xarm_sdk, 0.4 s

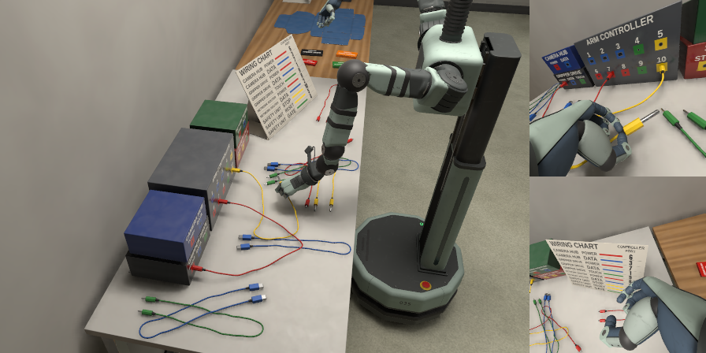R 480 -310 1158, -11 84 -53, 65 -35 -68, 14, tips 14 20 90, 14 58 91, 5 37 62, -8 34 56. L 524 356 838, 33 -37 -87, -75 -67 0, 0, tips 14 -29 91, 17 -43 92, 6 -37 53, -8 -36 48. Base. Camera 339 1475 1867, 17 -74 -65, -98 -21 -1
right.set_servo_cartesian([479.9, -310.0, 1157.7, -128.2, -30.4, 29.0])
right.set_gripper_position(152)
right.move_thumb(13.7, 20.4, 90.3)
right.move_index(14.2, 58.2, 91.5)
right.move_middle(5.3, 36.6, 62.0)
right.move_ring(-8.3, 33.7, 55.9)
left.set_servo_cartesian([524.3, 355.8, 838.2, 179.9, -29.5, -48.1])
left.set_gripper_position(0)
left.move_thumb(14.2, -29.3, 90.8)
left.move_index(16.9, -43.2, 91.8)
left.move_middle(5.7, -37.2, 53.4)
left.move_ring(-8.3, -35.7, 47.6)
base.move(0.0, 0.0, 0.0)

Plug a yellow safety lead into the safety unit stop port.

right.set_servo_cartesian([479.7, -310.0, 1157.8, -128.2, -30.4, 29.0])
right.move_thumb(13.7, 20.3, 90.3)
right.move_index(14.0, 57.6, 91.7)
right.move_middle(5.6, 36.3, 62.6)
right.move_ring(-8.3, 33.7, 56.0)
left.set_servo_cartesian([530.5, 347.7, 880.9, 178.7, -30.0, -43.3])
left.set_gripper_position(1)
left.move_thumb(15.6, -34.8, 87.8)
left.move_index(17.2, -38.2, 88.9)
left.move_middle(5.7, -37.3, 53.5)
left.move_ring(-8.3, -35.8, 47.5)
